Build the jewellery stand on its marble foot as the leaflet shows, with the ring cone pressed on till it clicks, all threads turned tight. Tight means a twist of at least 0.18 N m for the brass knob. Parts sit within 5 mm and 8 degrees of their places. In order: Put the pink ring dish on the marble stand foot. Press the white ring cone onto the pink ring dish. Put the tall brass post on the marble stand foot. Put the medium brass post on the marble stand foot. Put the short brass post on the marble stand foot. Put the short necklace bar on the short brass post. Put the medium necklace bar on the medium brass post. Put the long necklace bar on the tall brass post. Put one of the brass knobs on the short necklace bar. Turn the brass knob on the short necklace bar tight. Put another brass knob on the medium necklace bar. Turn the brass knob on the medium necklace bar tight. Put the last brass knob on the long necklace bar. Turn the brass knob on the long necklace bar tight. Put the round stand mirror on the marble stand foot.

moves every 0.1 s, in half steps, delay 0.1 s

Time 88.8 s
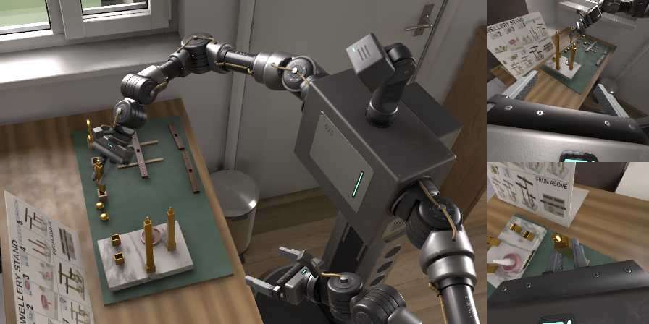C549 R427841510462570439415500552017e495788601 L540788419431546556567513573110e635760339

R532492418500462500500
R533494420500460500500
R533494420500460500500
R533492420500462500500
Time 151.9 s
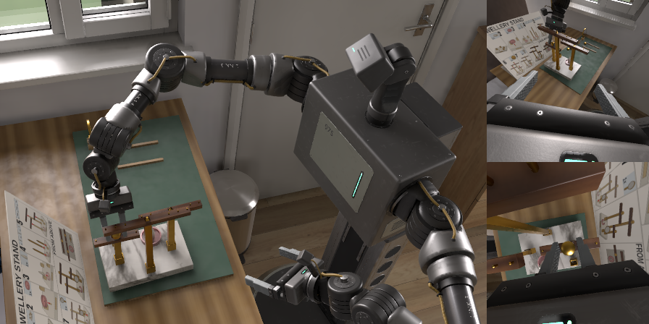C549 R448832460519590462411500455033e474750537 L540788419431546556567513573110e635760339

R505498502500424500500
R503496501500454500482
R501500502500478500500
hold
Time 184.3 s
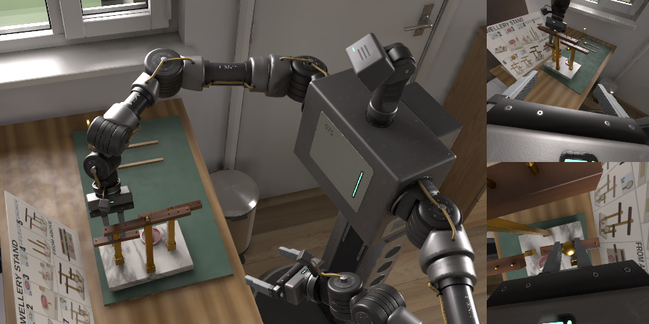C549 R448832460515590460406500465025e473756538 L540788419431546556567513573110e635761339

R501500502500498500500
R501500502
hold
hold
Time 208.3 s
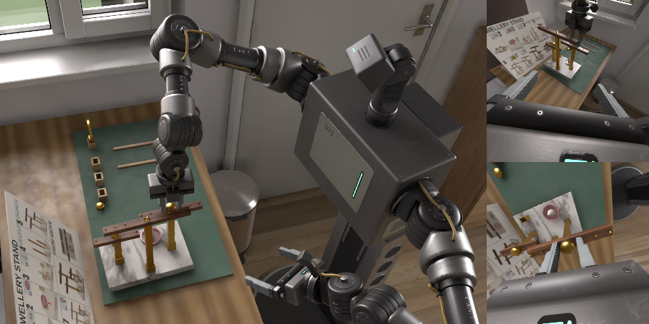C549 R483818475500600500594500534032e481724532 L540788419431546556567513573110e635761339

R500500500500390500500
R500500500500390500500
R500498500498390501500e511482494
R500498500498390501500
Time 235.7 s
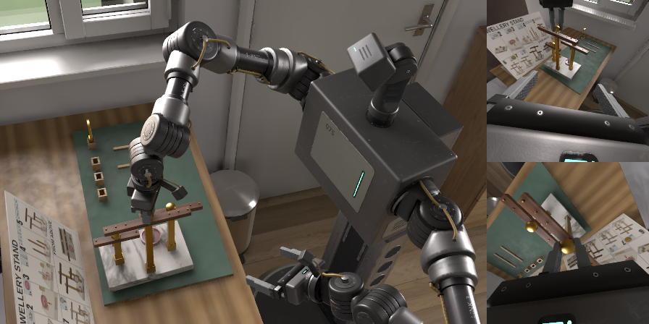C549 R471801456499600499483499401024e491715515 L540788419431546556567513573110e635761339

R501500502
R501490502
R498486501
hold
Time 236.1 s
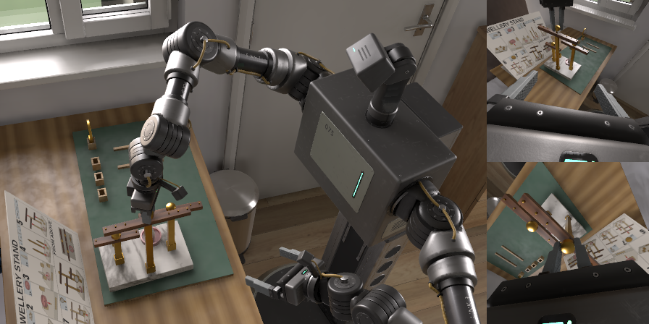C549 R471800456500600500483500401024e491714514 L540788419431546556567513573110e635761339

hold
hold
hold
hold
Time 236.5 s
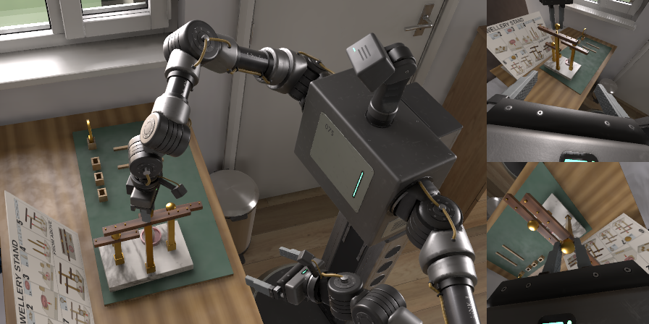C549 R471799456500600500483500401024e491714514 L540788419431546556567513573110e635761339

hold
R500502500
R499506498
R499508498
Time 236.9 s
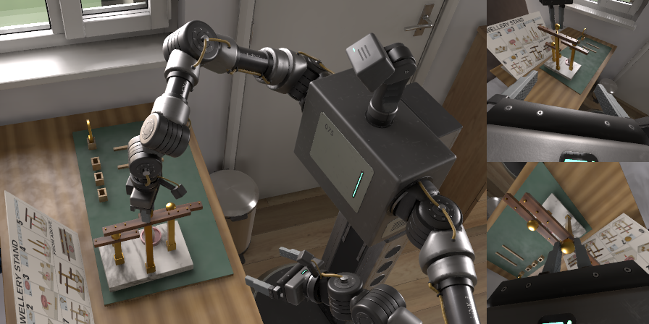C549 R470799456500600500483500401024e491714514 L540788419431546556567513573110e635761339

R499508498
R500510500
R500512500
R501508502
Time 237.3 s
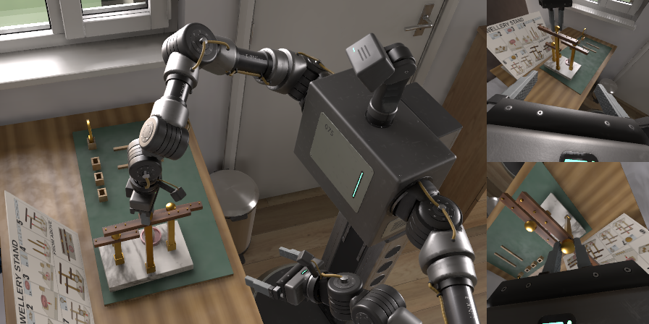C549 R470801456500600500483500401024e491715514 L540788419431546556567513573110e635761339

hold
hold
hold
R500502500
R500506500500506500500
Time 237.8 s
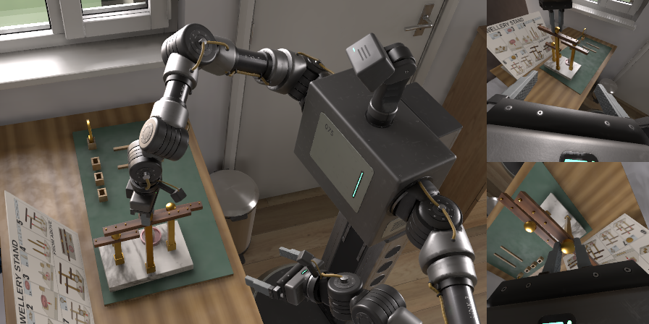C549 R470802456500600500483500401024e491716514 L540788419431546556567513573110e635761339

R500506500500544500500
R500504500500586500500
R498504501500608500500
R498504501500612500500e496510502
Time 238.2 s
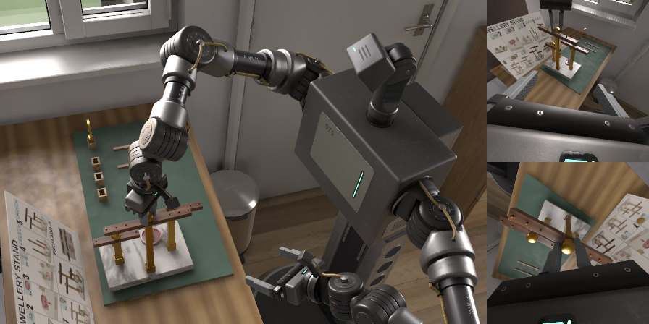C549 R470802456500600500446500416024e489718514 L540788419431546556567513573110e635761339

R501504502500612500500
R503504501500610500500e500502500
R500504500500612500500e500500500
R500504500500612500500e501498497
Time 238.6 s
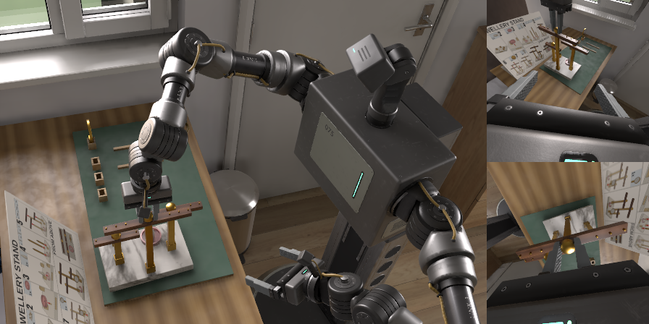C549 R470802456499600500402499481024e488719514 L540788419431546556567513573110e635761339

R500504500499612498500e500498500
R501504502499612498500
R501504502500612500500e498502501
R501504502499612498500e500500500
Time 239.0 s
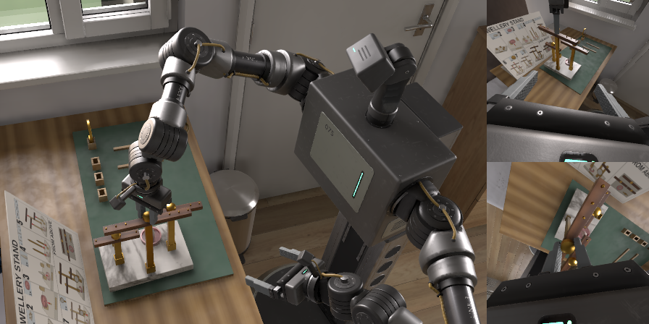C549 R470803456499600500418499558024e488719514 L540788419431546556567513573110e635761339

R502504499499612498500e502498499
R502504499499612498500
R502504499499612498500e499502498
R500504500499614498500e500500500
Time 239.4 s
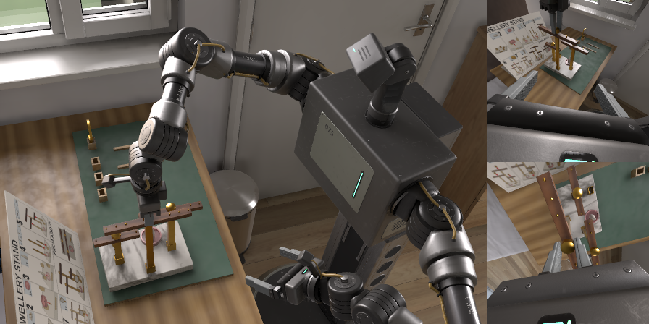C549 R470803456499600500485500599024e488719514 L540788419431546556567513573110e635761339

R500504500500612500500e502498499
R500502500500610500500
R500502500499612498500e498504501
R500502500499612498500e501498502
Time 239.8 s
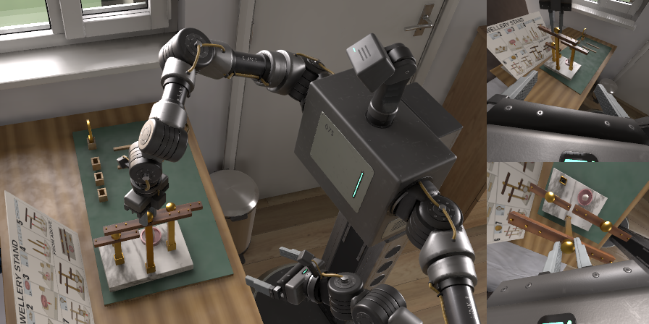C549 R470803456499600500561500579024e488719514 L540788419431546556567513573110e635761339

R501502502500612500500e501498502
R503502501500612500500e500498500
R500502500500612500500e498502501
R500502500500610500500e500500500
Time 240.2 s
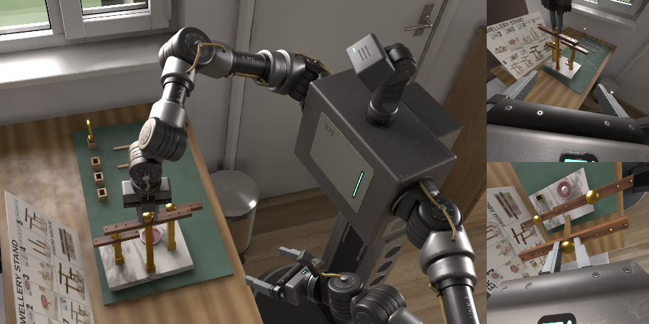C549 R470803456499600500600501510024e489719514 L540788419431546556567513573110e635761339

R500502500499612498500e499502503
R500502500499610498500e501500502
R500502500500610500500
R500502500500604500500
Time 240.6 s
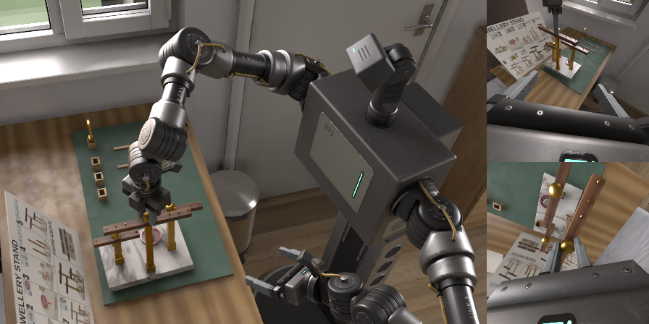C549 R470803456499600500576501435024e489719514 L540788419431546556567513573110e635761339

R500502500499568498500
hold
hold
hold
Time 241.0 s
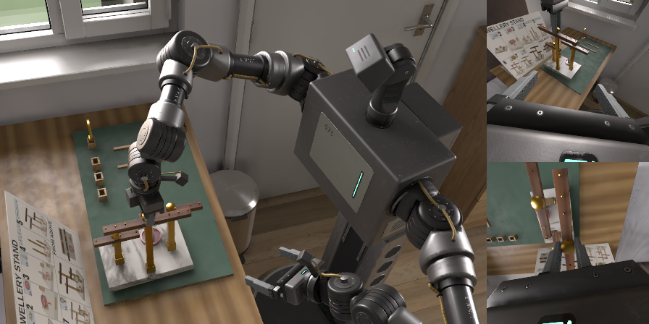C549 R470803456500600500545500410024e487722514 L540788419431546556567513573110e635761339

R502502499500500500510
R502502499500500500508
hold
hold
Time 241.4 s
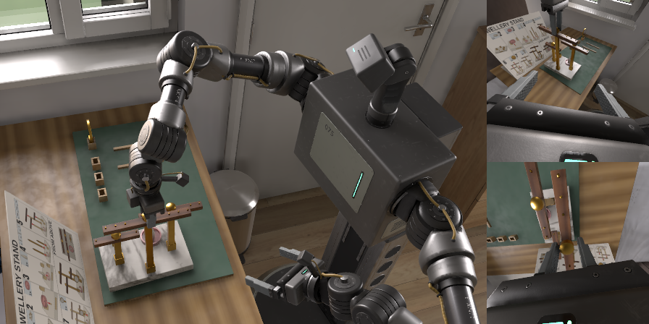C549 R470803456499600500544501410034e487722514 L540788419431546556567513573110e635761339

R499500503499498498500
R499498503500494500500e504492503
R498496501500482500500e505488502
R500496500500446500500
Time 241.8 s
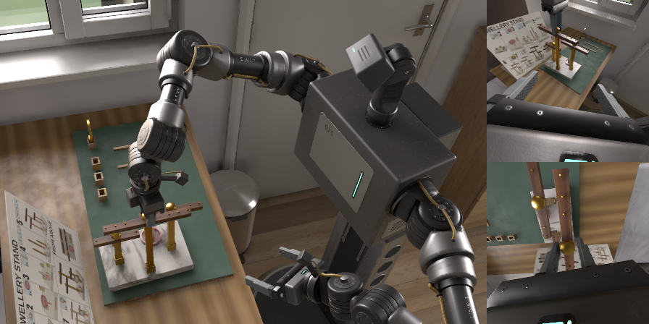C549 R470803456500600500547500412032e487721514 L540788419431546556567513573110e635761339

R500498500500412500500
R500500500500396500500e512478498
R500500500500390500500
R501500502500390500500
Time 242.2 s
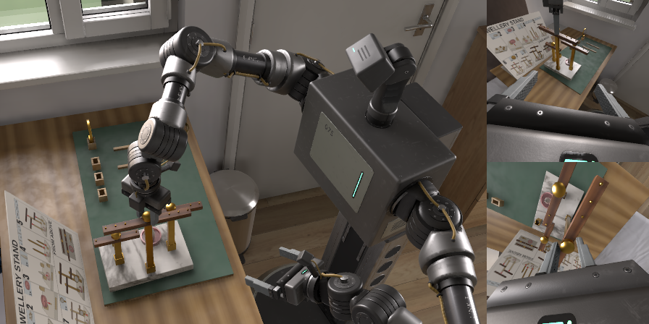C549 R470803456500600500590500457032e489718514 L540788419431546556567513573110e635761339

R501500502500392500500
R500498500500390500500
R500500500500390500500e507490496
R500500500500390500500e502498499
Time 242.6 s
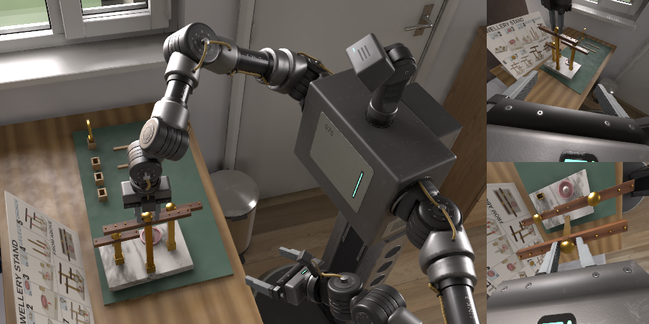C549 R470803456500600500594500534032e492714513 L540788419431546556567513573110e635761339

R500500500500390500500e498504501
R500500500500390500500
R500500500500390500500e500500500
R500500500501390502500e500500500
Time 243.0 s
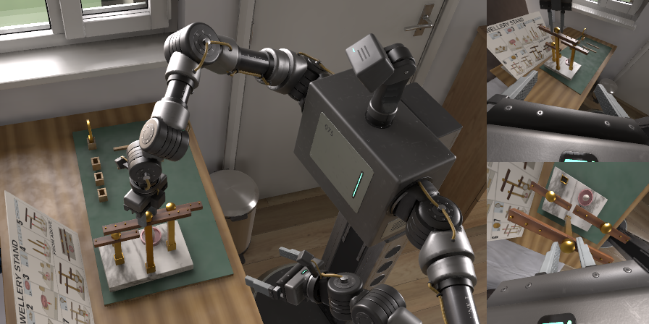C549 R470803456500600500540500591032e492714513 L540788419431546556567513573110e635761339

R501500502500390500500e498502501
R500500500500390500500e500500500
R500500500500392500500e501498502
R500500500500390500500e498502501
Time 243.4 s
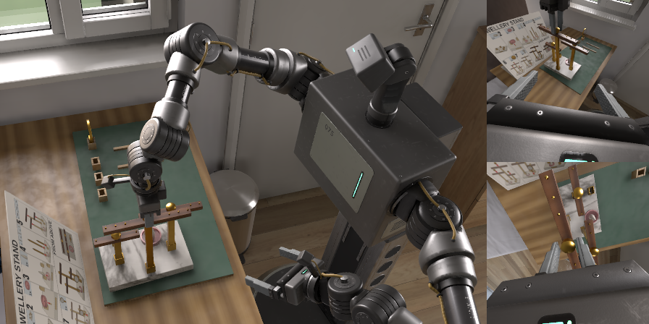C549 R470803456500600500463500593032e492714513 L540788419431546556567513573110e635761339

R500498500500390500500
R500500500500390500500e501500502
R501500502500390500500e496504502
R501500502500390500500
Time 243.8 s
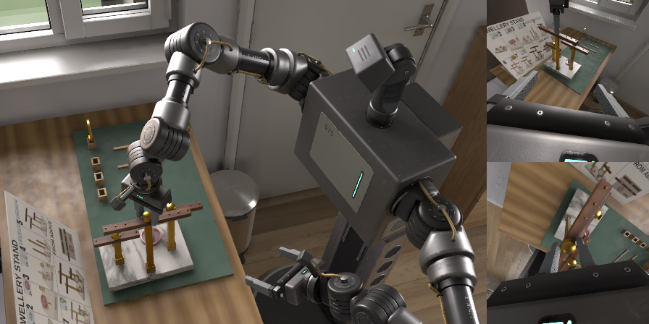C549 R470803456500600500408500538032e492713513 L540788419431546556567513573110e635761339

R498500501500390500500e500500500
R500500500500392500500e500502500
R500500500500392500500e498502501
R500498500500390500500e500500500
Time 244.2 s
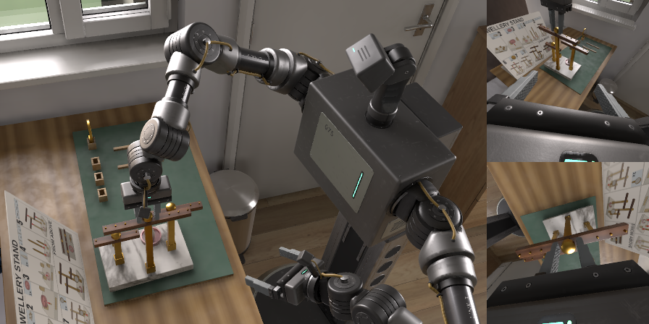C549 R470803456500600500408500461032e492714513 L540788419431546556567513573110e635761339

R500500500500390500500e500500500
R500500500500390500500
R501500502500398500500
R501498502500434500500
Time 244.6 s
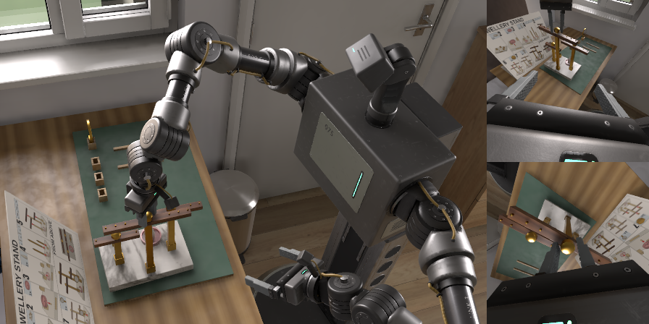C549 R470803456500600500464500407032e493713513 L540788419431546556567513573110e635761339

R500498500
hold
R500502500500500500482
hold
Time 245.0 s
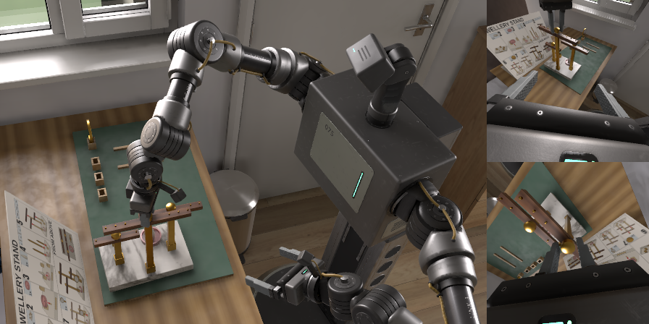C549 R470803456500600500483500401032e494711513 L540788419431546556567513573110e635761339

hold
hold
R500498500500508500500
R500498500500546500500
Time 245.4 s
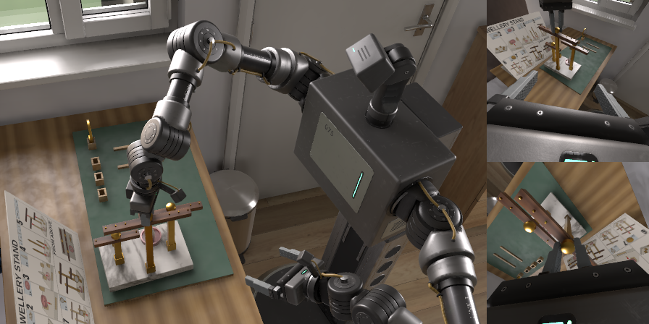C549 R470803456500600500483500402024e494711513 L540788419431546556567513573110e635761339

R500498500500586500500
R500498500500608500500
R500498500500612500500
R501500502500612500500
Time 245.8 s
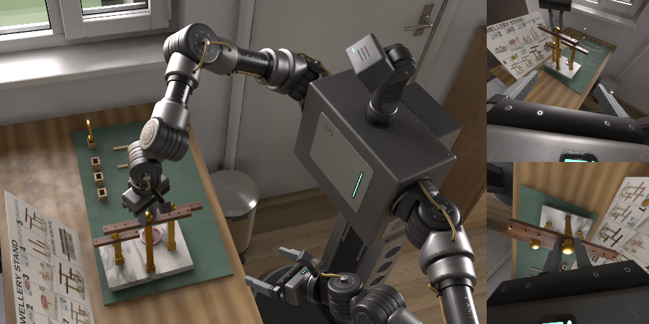C549 R470803456500600500429500430024e492714513 L540788419431546556567513573110e635761339

R501500502498612501500
R501498502498614501500e488516504
R500498500500612500500e496506502
R500498500500612500500e498504501
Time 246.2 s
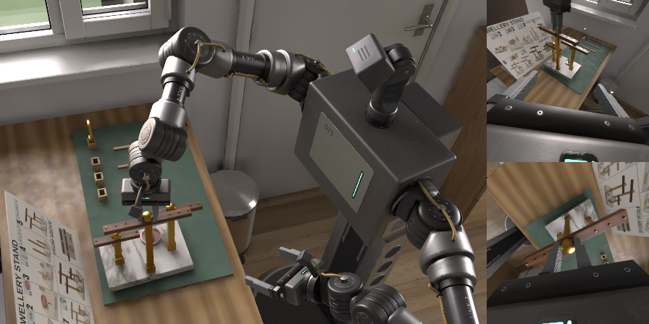C549 R470803456500600500400500505024e489719514 L540788419431546556567513573110e635761339

R502498499500612500500e500500500
R500498500498614501500e501496502
R500498500498612501500e501498502
R500498500498612501500e501496502
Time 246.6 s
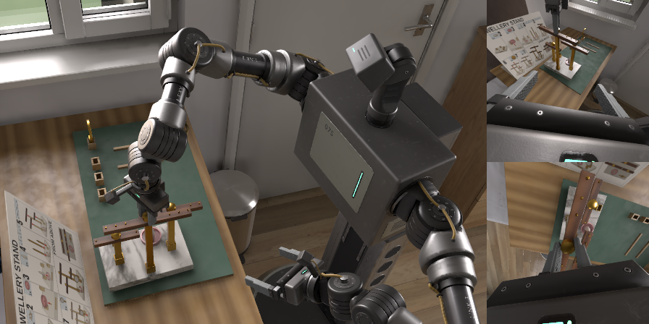C549 R470803456500600500435500576024e489719514 L540788419431546556567513573110e635761339

R500498500500612500500
R502498499500612500500e500500500
R500498500500612500500e502498504
R502498499498612501500e503496501
